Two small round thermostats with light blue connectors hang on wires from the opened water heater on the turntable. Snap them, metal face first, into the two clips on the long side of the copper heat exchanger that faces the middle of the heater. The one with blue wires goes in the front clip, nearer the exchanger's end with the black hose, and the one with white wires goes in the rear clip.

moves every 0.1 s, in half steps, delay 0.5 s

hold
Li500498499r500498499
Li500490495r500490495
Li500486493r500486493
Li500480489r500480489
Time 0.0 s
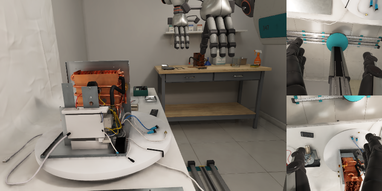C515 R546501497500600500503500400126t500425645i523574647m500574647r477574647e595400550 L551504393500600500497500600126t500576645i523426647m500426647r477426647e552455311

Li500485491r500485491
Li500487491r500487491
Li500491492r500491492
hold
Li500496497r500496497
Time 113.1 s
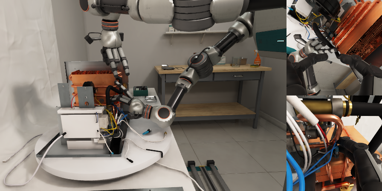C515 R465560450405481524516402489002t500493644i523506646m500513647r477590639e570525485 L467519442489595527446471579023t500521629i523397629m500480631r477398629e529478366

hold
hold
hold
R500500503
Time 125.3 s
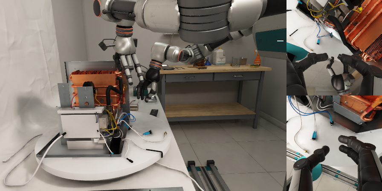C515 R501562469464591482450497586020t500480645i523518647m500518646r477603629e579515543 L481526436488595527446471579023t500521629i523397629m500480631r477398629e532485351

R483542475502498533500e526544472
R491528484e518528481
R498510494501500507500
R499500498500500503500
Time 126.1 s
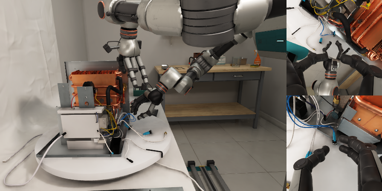C515 R493577459431571483452473584020t500480645i523519647m500518646r477603629e587531534 L484527434489596527446471579023t500521629i523397629m500480631r477398629e532486348

R469530495501502489500
R469530495502502490500
R471528494502500493500 L500500500
R476526494500500494500
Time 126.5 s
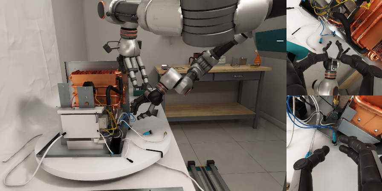C515 R493578459431570483452473584020t500480645i523519647m500518646r477603629e588532534 L484527434489596527446471579023t500521629i523397629m500480631r477398629e532486348

R482522497
R486516496e491498487
R493510498
hold
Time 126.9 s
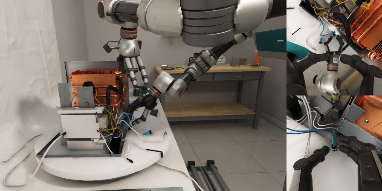C515 R486584458436575484451476584020t500480645i523518647m500518646r477602629e583531528 L484527434489596527446471579023t500521629i523397629m500480631r477398629e532486348

hold
hold
hold
R499500498
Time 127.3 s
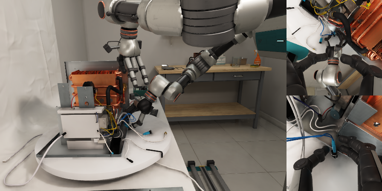C515 R482589457437576484451477584020t500480645i523518647m500518646r477603629e580531523 L484527434489596527446471579023t500521629i523397629m500480631r477398629e532486348

R499498498
R499498498
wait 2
Rt500505500i500495500m500496500
hold
Ri500495500m500496500
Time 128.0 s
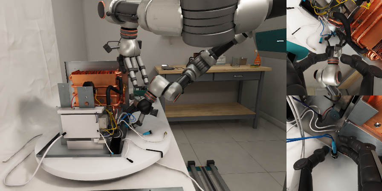C515 R482589457437576484451477584020t500480645i523518647m500518646r477603629e580531523 L484527434489596527446471579023t500521629i523397629m500480631r477398629e532486348

Rt500505500i500495500m500496500
Rt500505500i500495500m500496500
Ri500495500m500496500
Rt500505500i500495500m500496500
Rt500505500i500495500m500496500
Rt500501499i500499499m500499499
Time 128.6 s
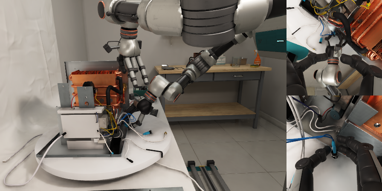C515 R482589457437576485451477584014t500484645i523514647m500515646r477603629e580531523 L484527434489596527446471579023t500521629i523397629m500480631r477398629e532486348

Rt500503498i500498498m500498498r500496504
Rt500505498i500496498m500496499r500494505
hold
Rr500495504
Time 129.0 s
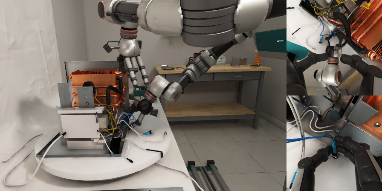C515 R482589457437576484451477584005t500488645i523508647m500511647r477603629e580531523 L484527434489596527446471579023t500521629i523397629m500480631r477398629e532486348

Rr500494504
Rr500494504
hold
hold
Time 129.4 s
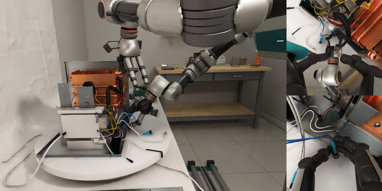C515 R482589457437576484451477584004t500489645i523507646m500511646r477602629e580531523 L484527434489596527446471579023t500521629i523397629m500480631r477398629e532486348

hold
hold
R500500500
R503496500
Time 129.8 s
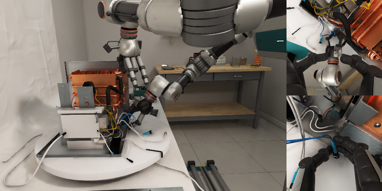C515 R482589457437576484451477584003t500490645i523506646m500511647r477594636e580531523 L484527434489596527446471579023t500521629i523397629m500480631r477398629e532486348

R507490499
R509488498
R509488498
R507488499506498500500
R507486499511498501500
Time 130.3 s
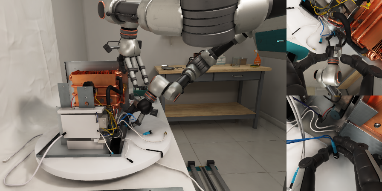C515 R482589457437576484451477584003t500490645i523506646m500511647r477592637e580531523 L484527434489596527446471579023t500521629i523397629m500480631r477398629e532486348

R507486496517496501500
R509486495524496503500
R509482495528494505500e481486487
R508480493530494503500e477482486
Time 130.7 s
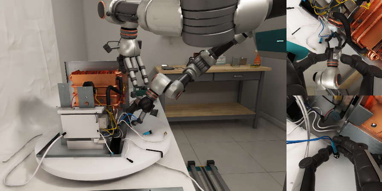C515 R484586456437576485451476584003t500490645i523505646m500511647r477592637e581530524 L484527434489595527446471579023t500521629i523397629m500480631r477398629e532486348

R508482493532494504500e477484480
R508482493535494504500
R508484493534494502500
R506486495534494502500
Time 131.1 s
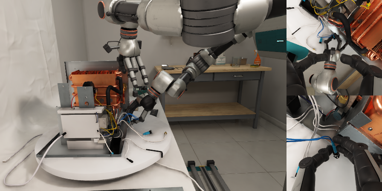C515 R486583456436577494449463578003t500490645i523505646m500511647r477592637e579529523 L484527434489596527446471579023t500521629i523397629m500480631r477398629e532486348

R505488493535494504500
R505492493535494504500
R505492493535492504500e482486470
R503494495535492504500
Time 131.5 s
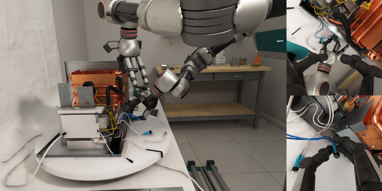C515 R488579455434574510446444563003t500490645i523505646m500511647r477592637e574526519 L484527434489596527446471579023t500521629i523397629m500480631r477398629e532486348

R502498496534494502500
R500498494531496502500
R502500496518496503500
R502500499507498502500
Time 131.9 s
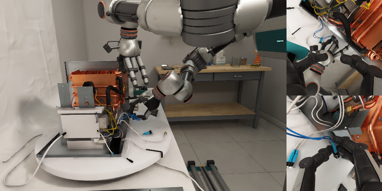C515 R489576454431568525446428543003t500490645i523505646m500511647r477592637e571524513 L484527434489596527446471579023t500521629i523397629m500480631r477398629e532486348

hold
hold
R502484496505498515500 L490496504
R502470490509494529500e498498501 L480492507
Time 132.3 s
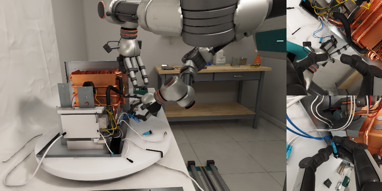C515 R489575453428558537446419522003t500490645i523505646m500511647r477592637e568522506 L484527434489596527446471579023t500521629i523397629m500480631r477398629e532486348

R501466489510492533500e497496500 L478490511
R499466490510492536500e497498497 L479490513
R499466493510492536500 L478490511
R496466493512492535500 L477490510
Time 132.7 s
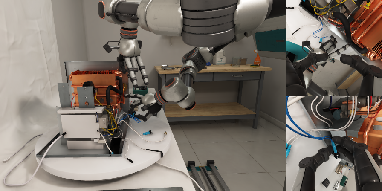C515 R489574453426556538447417520003t500490645i523505646m500511647r477592637e568522505 L484527434489596527446471579023t500521629i523397629m500480631r477398629e532486348

R491464492512492535500 L477490510
R483464493510492536500 L478490508
R476470494509492535500 L479490510
R471478494509492532500e493492477 L477490510
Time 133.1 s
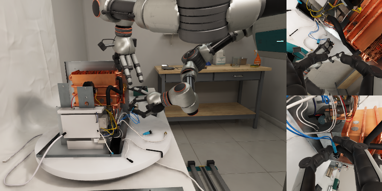C515 R489566451413532536470405511003t500490645i523505646m500511647r477592637e568522505 L479525436489596527446471579023t500521629i523397629m500480631r477398629e531485352

R466492498507492523500e493492477 L478490511
R464502502503492513500 L477490510
R469506501501494507500 L477490510
R472506501501494504500 L479490510
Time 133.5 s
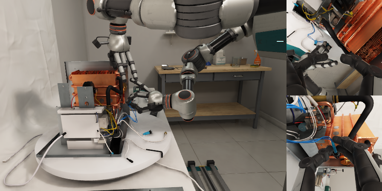C515 R486558449406505532496400502003t500490645i523505646m500511647r477592637e567522503 L474523438489596527446471579023t500521629i523397629m500480631r477398629e530482357

R477504501501496504500 L490494506
R483502502501496504500 L496498501
R490502501
hold
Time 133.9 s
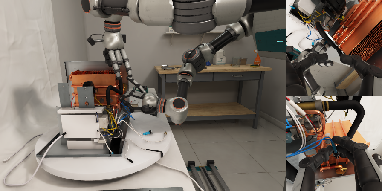C515 R479556449404489527511401498003t500490645i523505646m500511647r477592637e566521498 L469521441489596527446471579023t500521629i523397629m500480631r477398629e530480363

hold
hold
hold
R494500500501500502500
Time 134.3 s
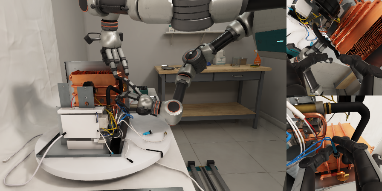C515 R474557449404485524515401497003t500490645i523505646m500511647r477592637e566521496 L467520442489596527446471579023t500521629i523397629m500480631r477398629e529478366

R490502501503498503500
R489502502501498504500
R489502502501498504500
R489500502504498505500
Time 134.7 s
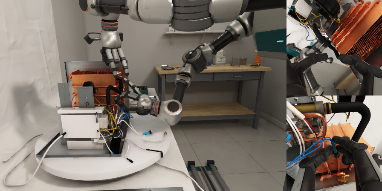C515 R474557449404485524515401497003t500490645i523505646m500511647r477592637e566521496 L467519442489596527446471579023t500521629i523397629m500480631r477398629e529478366

R489500502505496503500
R490502504504496502500
R490502504504498502500e507510499
R490504504506498500500
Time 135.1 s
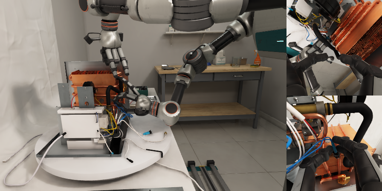C515 R472557449404483523517402496003t500490645i523505646m500511647r477592637e567521494 L467520442489596527446471579023t500521629i523397629m500480631r477398629e529478366

R493504504506498500500
R493504504506498500500
R491504505506498500500
hold
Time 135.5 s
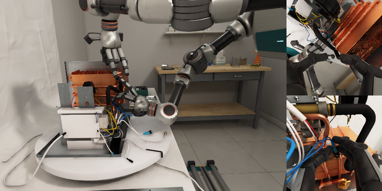C515 R470557449404479520520402494003t500490645i523505646m500511647r477592637e567522493 L467520442489596527446471579023t500521629i523397629m500480631r477398629e529478366

hold
R498500501
hold
hold
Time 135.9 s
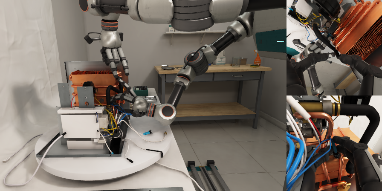C515 R468558450404478517520403489003t500490645i523505646m500511648r477592637e568523493 L467519442489595527446471579023t500521629i523397629m500480631r477398629e529478366

R496502501
R494504502
R493504501503500500500
R491504502
R491506502502498499500e507508496
R494506502499498498500e509510498
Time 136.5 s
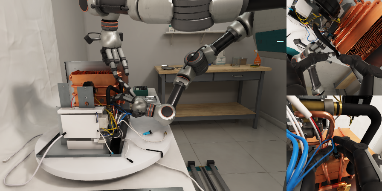C515 R468558450404478517520403489003t500490645i523506646m500511648r477592637e568523493 L467519442489595527446471579023t500521629i523397629m500480631r477398629e529478366

R496506501498498501500e505506496
R494506500498498501500e503502495
R494506500497498500500
R494506500497496500500
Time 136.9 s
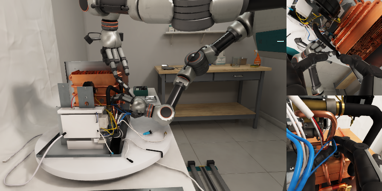C515 R467559450404477516521403488003t500490645i523506646m500512648r477592637e568523491 L467519442489595527446471579023t500521629i523397629m500480631r477398629e529478366

R494506500
R494506500498498501500
R494508500
R494508500497498500500
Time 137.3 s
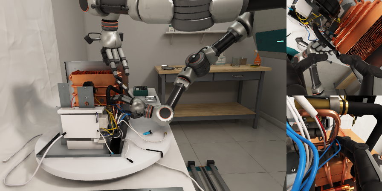C515 R466560450404477515521403489004t500491645i523507647m500512648r477592637e569525491 L467519442489596527446471579023t500521629i523397629m500480631r477398629e529478366

R493508498
R493508498498500501500
hold
R495506497
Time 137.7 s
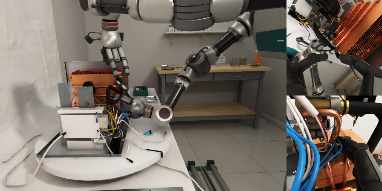C515 R465560451404477513522403491003t500492644i523508647m500513648r477592637e570525490 L467519442488595527447471579023t500521629i523397629m500480631r477398629e529478366

hold
hold
hold
hold
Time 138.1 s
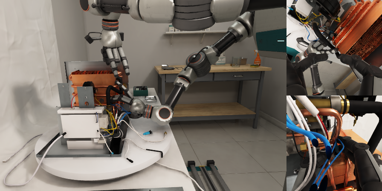C515 R465561451403478512522403493003t500493644i523508647m500514649r477592637e570525490 L467519442488595527447471579023t500521629i523397629m500480631r477398629e529478366

hold
hold
hold
hold
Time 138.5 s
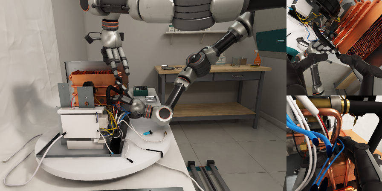C515 R465561451403478512522403493003t500493644i523509647m500514649r477592637e569525491 L467519442488595527447471579023t500521629i523397629m500480631r477398629e529478366

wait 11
R496504498
R496502498501500502500
R497502500504498502500
R497502500504498502500
hold
hold
R497504500
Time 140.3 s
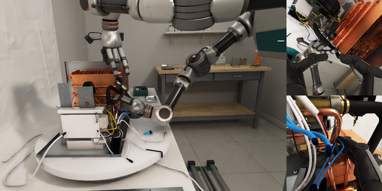C515 R465561451403478512521403492003t500493644i523509647m500514649r477592637e569525491 L467519442488595527446471579023t500521629i523397629m500480631r477398629e529478366

R497506500
hold
hold
hold
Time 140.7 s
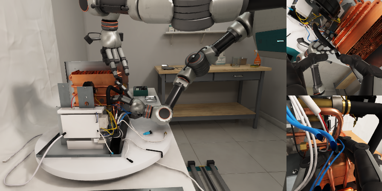C515 R465561451403477510522403490004t500492644i523509647m500514648r477592637e569525492 L467519442489596527446471579023t500521629i523397629m500480631r477398629e529478366

R500504500498500501500
R500504497500502503500
R500504497501504504500
R502504499500502506500
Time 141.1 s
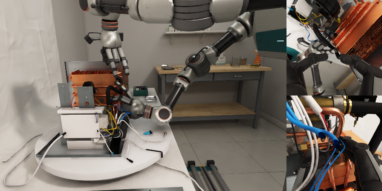C515 R465561451403477511522403491004t500492644i523509647m500514648r477592637e569525491 L467519442489596527446471579023t500521629i523397629m500480631r477398629e529478366

R502504499500502503500
hold
hold
hold
R499504498
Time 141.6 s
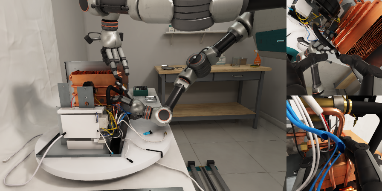C515 R465561451404475512524403490004t500492644i523509647m500514648r477592637e570526489 L467519442489596527446471579023t500521629i523397629m500480631r477398629e529478366

hold
hold
R502504499
R502504499498502501500
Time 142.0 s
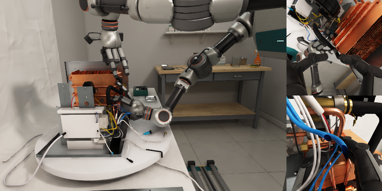C515 R465561451404474512525404490004t500492644i523509648m500514649r477592637e571527488 L467519442489596527446471579023t500521629i523397629m500480631r477398629e529478366

hold
R502504499500502500500
hold
hold
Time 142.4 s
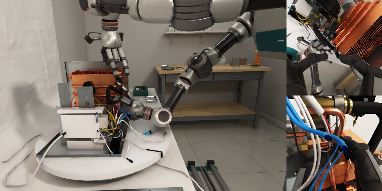C515 R465561451404474512525404490004t500492644i523509648m500514649r477592637e571527487 L467519442489595527446471579023t500521629i523397629m500480631r477398629e529478366

hold
hold
hold
hold
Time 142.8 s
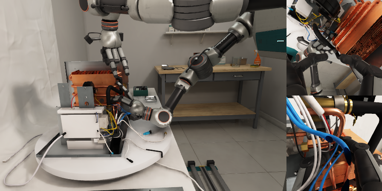C515 R465561451405473513526404490004t500492644i523509648m500514649r477592637e571527487 L467519442489596527446471579023t500521629i523397629m500480631r477398629e529478366

R502504499500502500500
R500504500497506500500
R500504500497508500500
R500504500498506501500
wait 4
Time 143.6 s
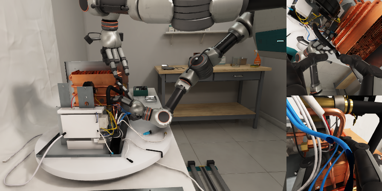C515 R465561451405473515525404490004t500492644i523509648m500514649r477592637e572527485 L467519442489596527446471579023t500521629i523397629m500480631r477398629e529478366

R500504500
hold
hold
hold
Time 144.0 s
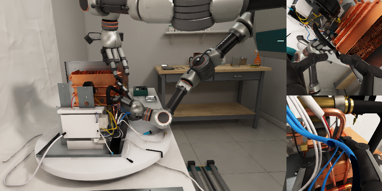C515 R465561451405473518526404490004t500492644i523509648m500514649r477592637e573528483 L467519442489595527446471579023t500521629i523397629m500480631r477398629e529478366

hold
hold
hold
hold
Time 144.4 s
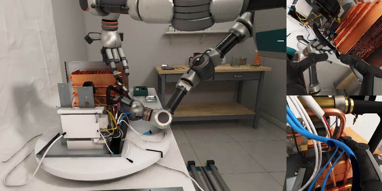C515 R465561451405473518526404490004t500492644i523509648m500514649r477592637e573528483 L467519442489595527446471579023t500521629i523397629m500480631r477398629e529478366

hold
hold
hold
hold
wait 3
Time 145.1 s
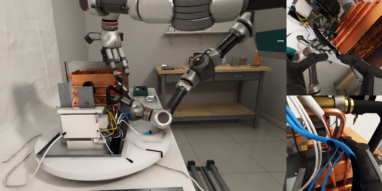C515 R465561451405473518526404490004t500492644i523509648m500514649r477592637e573528483 L467519442489595527446471579023t500521629i523397629m500480631r477398629e529478366

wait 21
R500504500499504498500
R500504503497506500500
R500504503498506501500
R500504503498506501500
hold
L498502501
hold
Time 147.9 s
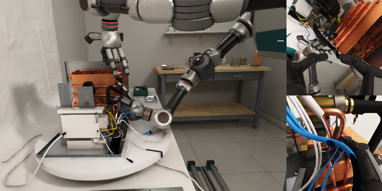C515 R465561451405473519525404490004t500492644i523509648m500514649r477592637e573528483 L467519442489595527446471579023t500521629i523397629m500480631r477398629e529478366

hold
hold
hold
hold
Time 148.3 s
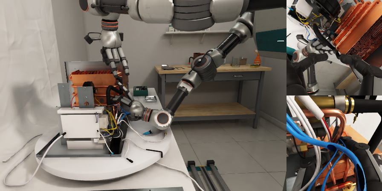C515 R465561451406473522526404490004t500492644i523509648m500514649r477592637e574529480 L467519442489595527446471579023t500521629i523397629m500480631r477398629e529478366

hold
hold
R498504501499500496500
R498504501500498494500
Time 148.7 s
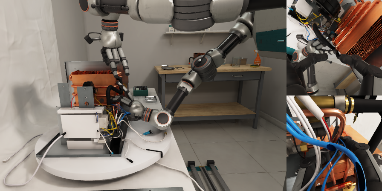C515 R465561451406473522526404490004t500492644i523509648m500514649r477592637e574529480 L467519442489595527446471579023t500521629i523397629m500480631r477398629e529478366

R500504500502498493500
R500502500502498493500
hold
hold
hold
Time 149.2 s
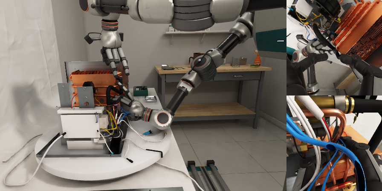C515 R465561451406474521525404490004t500492644i523509648m500514649r477592637e573528481 L467519442489595527446471579023t500521629i523397629m500480631r477398629e529478366

R502504499
R502504499499500498500
hold
R503502497
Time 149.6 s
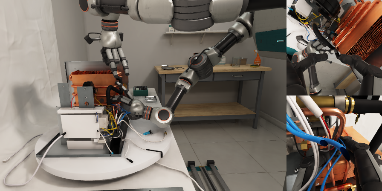C515 R465561451405477520521403490004t500492644i523510648m500514649r477592637e571527486 L467520442489595527446471579023t500521629i523397629m500480631r477398629e529478366

hold
hold
hold
hold
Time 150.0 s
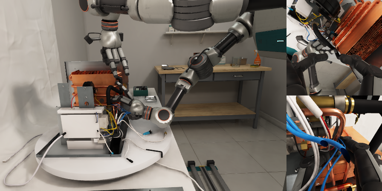C515 R465561451405478520521403490004t500492644i523510648m500514649r477592637e571527486 L467520442489596527446471579023t500521629i523397629m500480631r477398629e529478366

hold
Rr500499501
hold
hold
